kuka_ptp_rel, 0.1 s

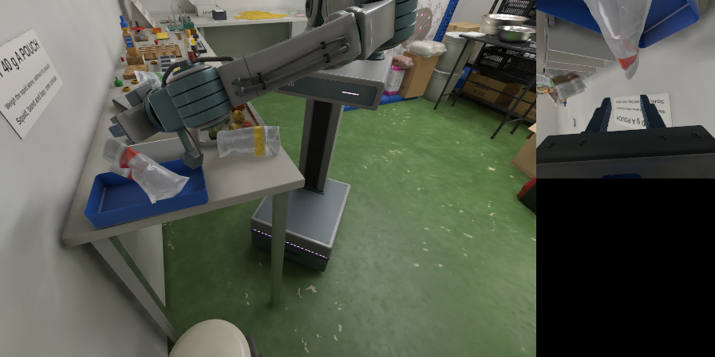R joints -34 85 -75 74 13 54 87, 670 -207 1004, -7 -90 -43, 100 -8 -1, 44. Torso joints 597. Base. Camera 938 211 1236, -68 -31 -66, -42 91 0

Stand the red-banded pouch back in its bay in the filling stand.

PTP_REL {A1 1.14, A2 -3.24, A3 1.86, A4 0.84, A5 1.05, A6 -1.23, A7 -3.00}
